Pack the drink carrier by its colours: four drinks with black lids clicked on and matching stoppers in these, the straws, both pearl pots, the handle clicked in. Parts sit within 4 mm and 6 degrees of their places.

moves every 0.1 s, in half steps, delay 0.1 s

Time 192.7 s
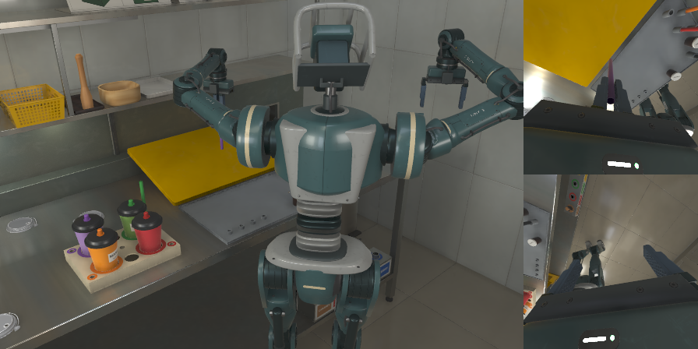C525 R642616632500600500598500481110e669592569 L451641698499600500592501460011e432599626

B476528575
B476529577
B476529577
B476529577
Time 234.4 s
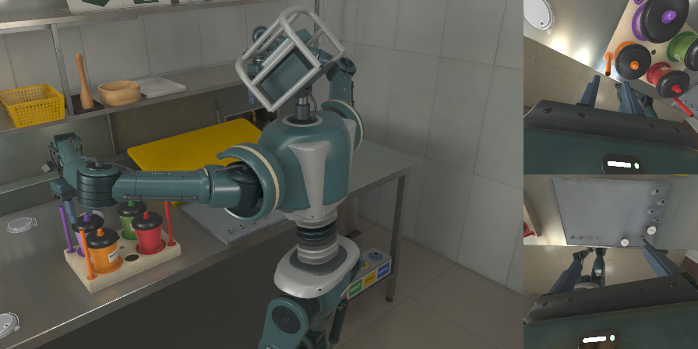C525 R498616663500600500559500581110e566592661 L371662539499600499560501580038e412605475

L567504549500506500500
L572516553500506500500
L565520549502508500500e497496518
L551518538502506500500
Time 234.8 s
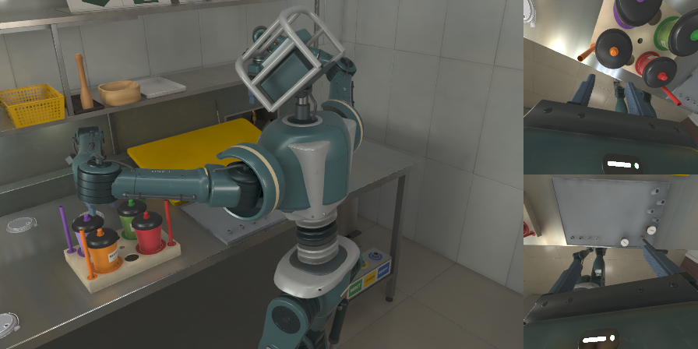C525 R498616663500600500559500581110e566592661 L385663549499600499563501577058e411605477

L534512525
L521508516500502500500
L510504507
hold
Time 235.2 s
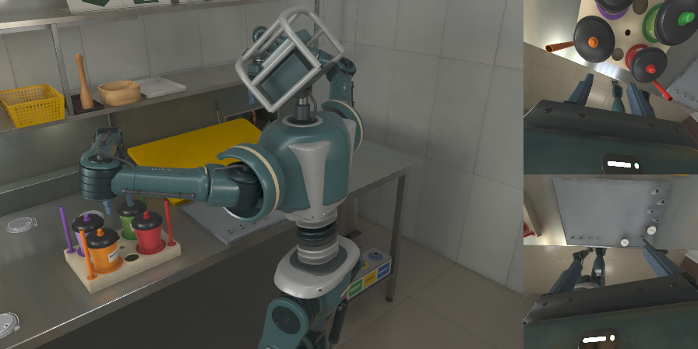C525 R498616663500600500559500581110e566593661 L393666555498600500566501575060e410604481

L500500500
hold
B500499499
B500496494
B501491484
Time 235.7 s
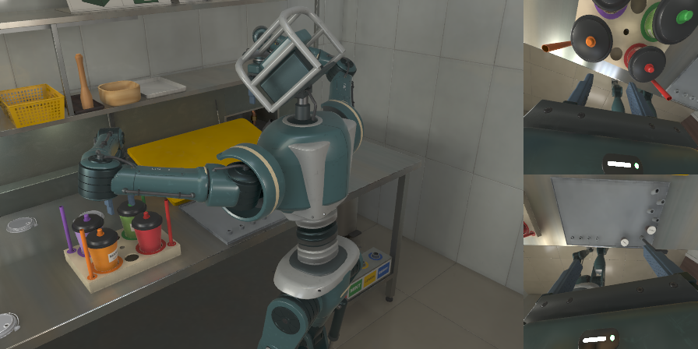C525 R499616663500600500559500581110e566593661 L394666556498600500566501575060e410604481

B502485473
B503478463
B503473456
B503469449
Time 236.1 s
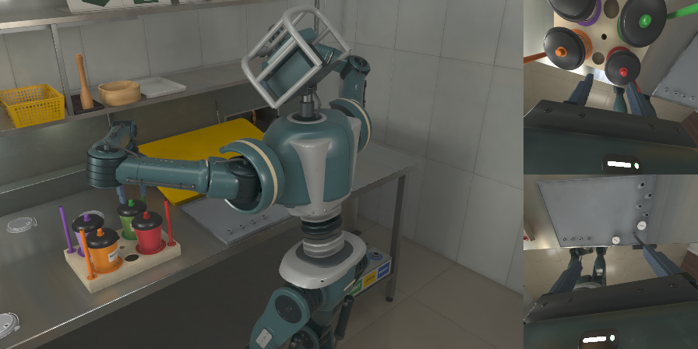C525 R514616672500600500566500575110e579593663 L400666574498600500573501569060e410604496

B503467444
B503466443
B503467443
B503469446
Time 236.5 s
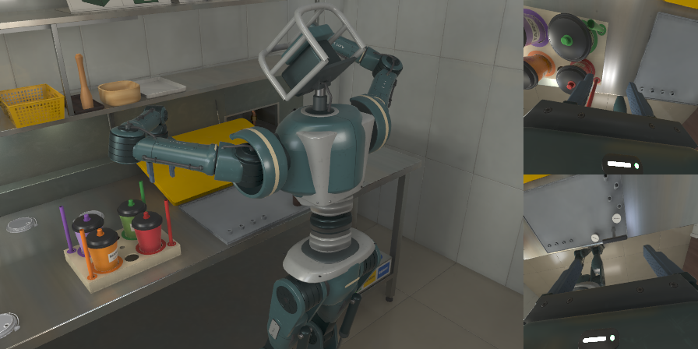C525 R546616685500600500578500563110e607593665 L417666609498600500583501555060e413604528

B502471451
B502475458
B502480467
B502487477
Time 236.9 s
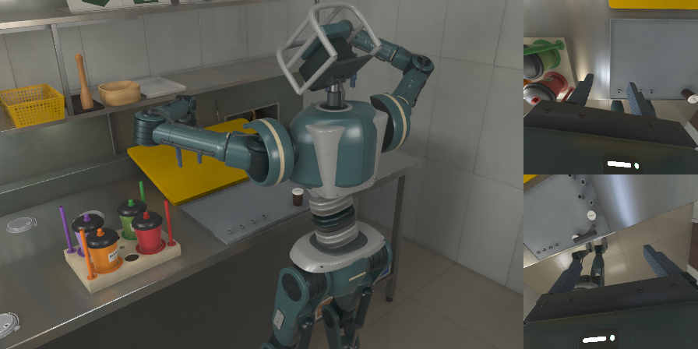C525 R574616691500600500586500551110e633593663 L435666634498600501590501543060e420604557

B501493488
hold
hold
hold
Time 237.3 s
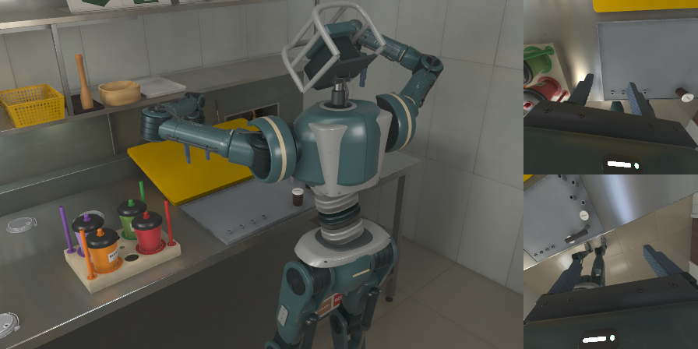C525 R580616692500600500588500548110e641593661 L439666639498600501592501540060e423604565

hold
hold
hold
hold
L508500501
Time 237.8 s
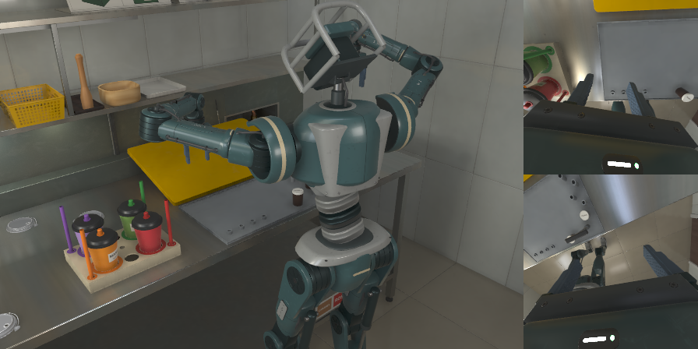C525 R580616692500600500588500548110e641593661 L439666639499600501592501540060e423604565

L520502503500502500500
L536508507500504500500
L551514510502504500500
L569520513502506500500
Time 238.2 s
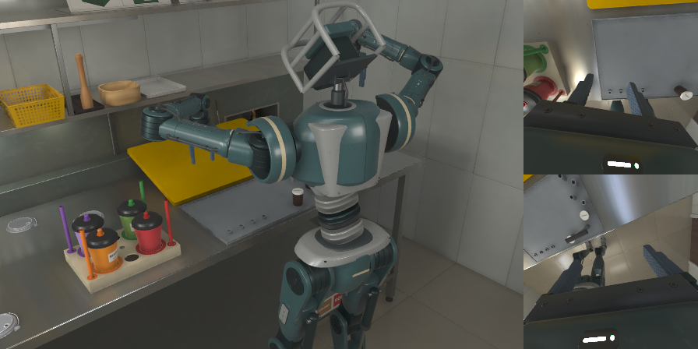C525 R580616692500600500588500548110e641593661 L445667640499600501592501538060e423604567

L583526516502508500500
L591532519502508500500e520500554
L593534519500508500500
L595536517500508500500
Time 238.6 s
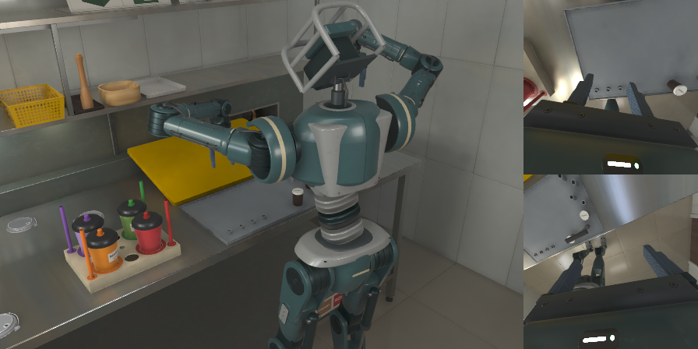C525 R580616692500600500588500548110e641593661 L464673644498600503595501533060e426605576

L593536517502508500500
L593536517502508500500
L593536519502508500500e543512565
L593536519502508500500e547512564
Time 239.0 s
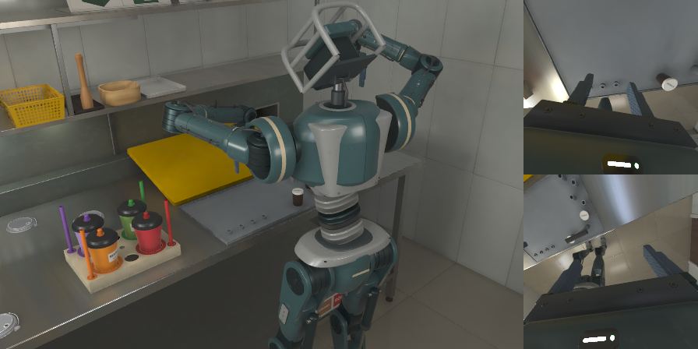C525 R580616692500600500588500548110e641593661 L485681648498600503596501527060e434608591

L593536519502508500500e555516564
L593536519502508500500e556520558
L595536517502508498500e562524557
L591532517502508498500e564522551
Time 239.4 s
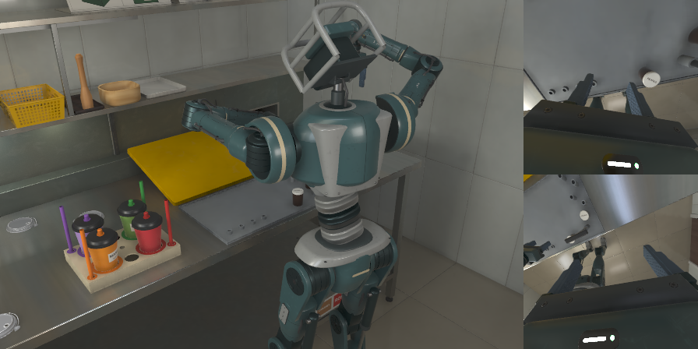C525 R580616692500600500588500548110e641593661 L506690652498600505598501521060e446611605

L587530516504508500500
L573526515502506500500
L557518512502504500500
L538512507502504500500
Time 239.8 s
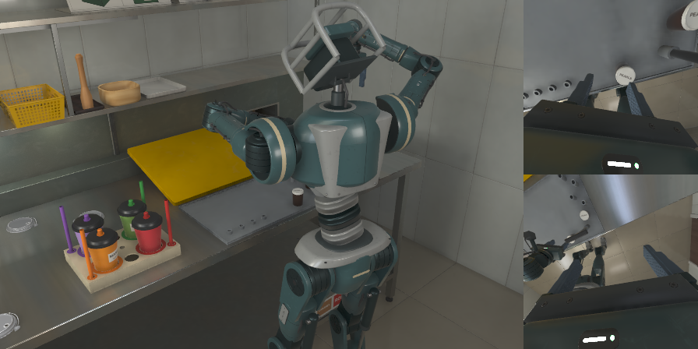C525 R580616692500600500588500548110e640593661 L524696655499600506599500516060e460617616

L524508504
hold
L502500500
hold
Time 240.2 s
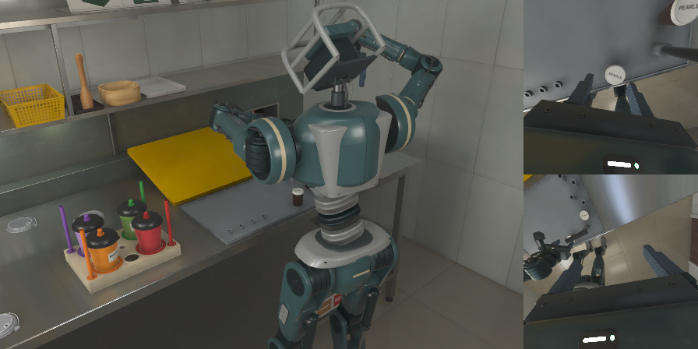C525 R580616692500600500588500548110e640593661 L529697656499600507599500514060e466618618

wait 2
L502506502
L504514502
L508526503
L512534505500500498497
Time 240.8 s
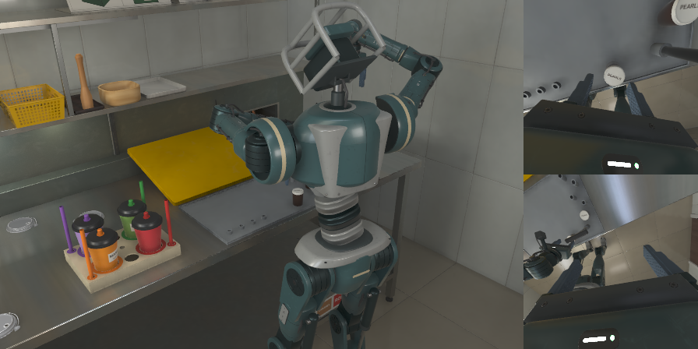C525 R580616692500600500588500548110e641593661 L529699656499600507599500514060e466619618

L510536503
L506532502500500500497
L502524502
L500514502500500500497
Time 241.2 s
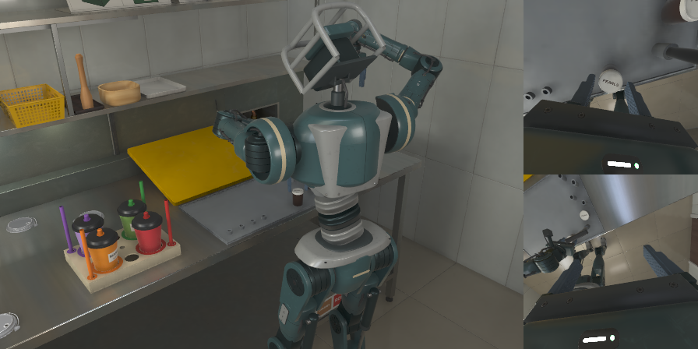C525 R580616692500600500588500548110e641593661 L531706657499600507599500514054e469624619

L500508500
L500502500500500500497e500492500
hold
L502500500500500500497
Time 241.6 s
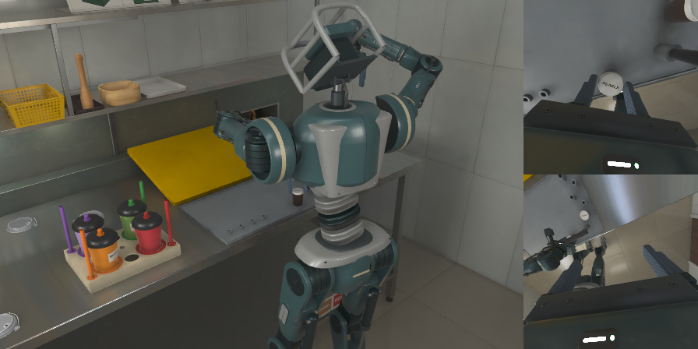C525 R580616692500600500588500548110e641593661 L531708657500600507599500514048e469625619

hold
L500500500500500500497
hold
L498500500500500500497
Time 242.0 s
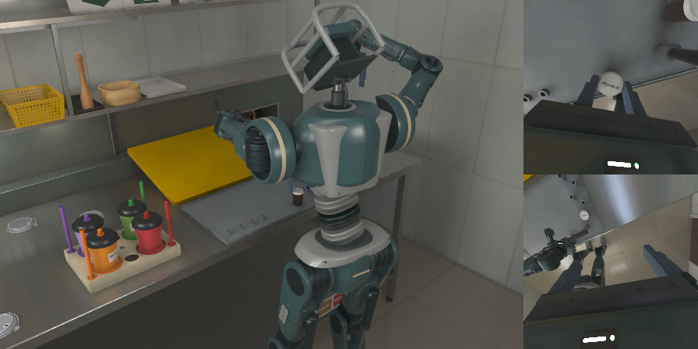C525 R580616692500600500588500548110e641593661 L531708657500600507599500514043e469625619

hold
L500498500500500500497
L500490500
L498480498
L490470495500496500500
L478460492500492500500
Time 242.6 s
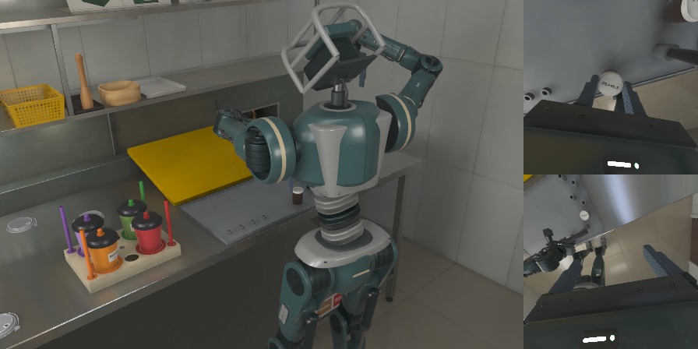C525 R580616692500600500588500548110e641593661 L531706657499600507599500514043e469624619

L457452483500484500500
L438450473500476500500
L422452468500472500500e431458459
L412454464500468500500
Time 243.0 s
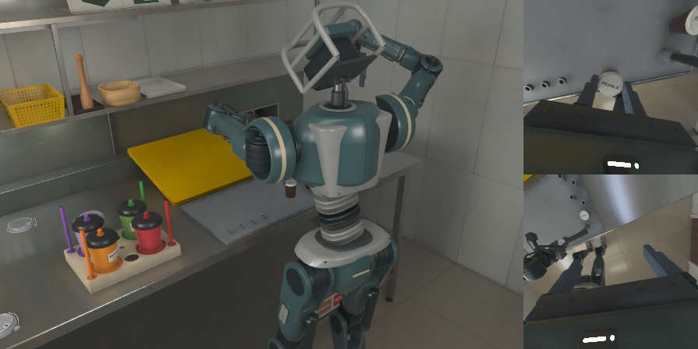C525 R580616692500600500588500548110e641593661 L522696653499600507597499526043e459617615

L409456461500466500500
L409460461500466500500
L407462461498464500500
L407466461498464500500e439474423
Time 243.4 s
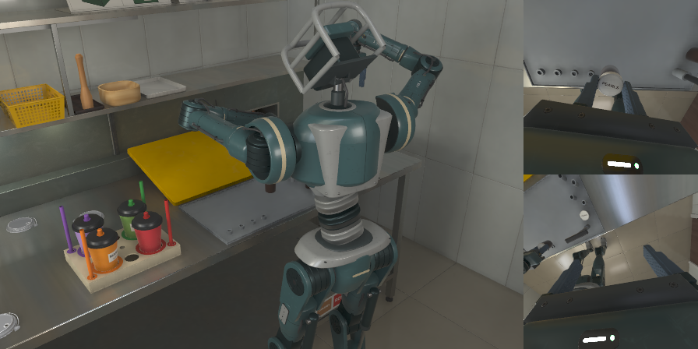C525 R580616692500600500588500548110e641593661 L502686645497600507587499550043e442610601

L407466461500464500500e448472420
L407468461500466502500
L407470461498466502500
L409472461498464500500
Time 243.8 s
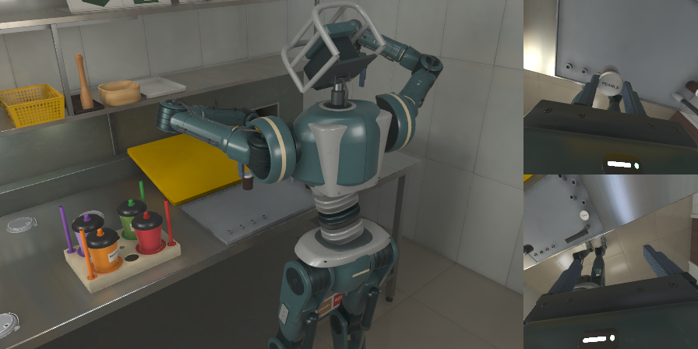C525 R580616692500600500588500548110e641593661 L480679636495600506570499571043e429605583

L407474461500464500500
L407474461500466500500
L409476461500466500500e484496417
L407476461498464502500
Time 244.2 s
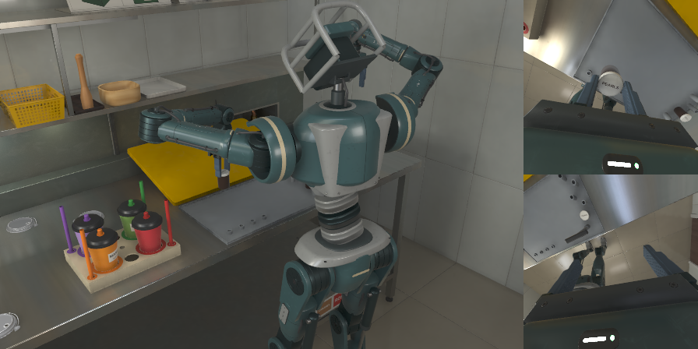C525 R580616692500600500588500548110e641593661 L459673628494600504548499588043e422605562

L407476461498464502500
L406480463500466500500
L406482463500466500500
L407482461500464500500
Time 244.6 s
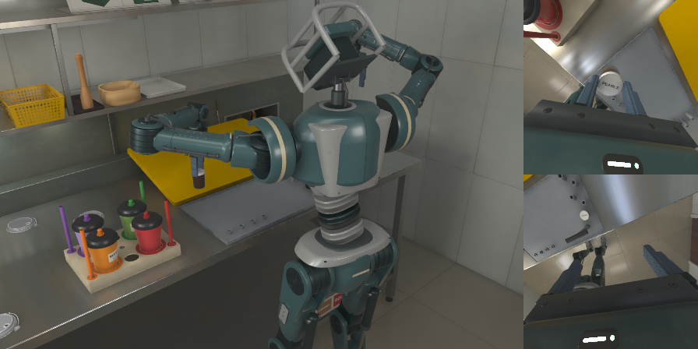C525 R580616692500600500588500548110e641593661 L439668619493600502523500597043e420607546

L407482461500464500500
L407484461498464502500
L407488461498466502500e504504472
L406490463500466500500e504502476
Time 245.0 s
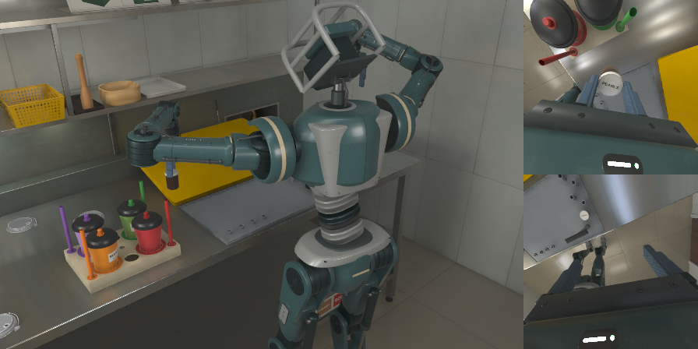C525 R580616692500600500588500548110e641593661 L418664610493600499495500600043e421610535

L406492463500464500500e503502482
L407494461500464502500
L407498461500466502500
L409504461500466500500
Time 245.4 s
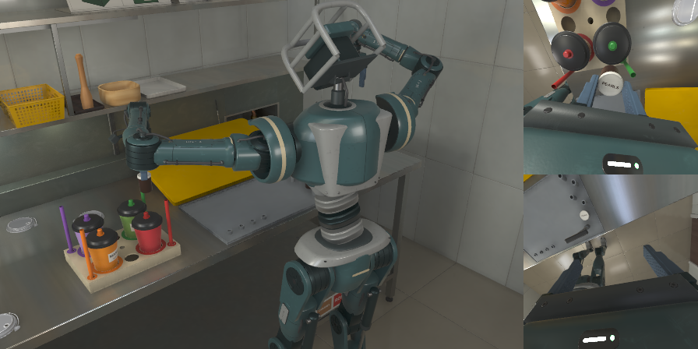C525 R580616692500600500588500548110e641593661 L396662602494600498468500595043e422610530

L412512464500466500500
L418520468498468502500
L436530475498476502500
L457536485500486502500
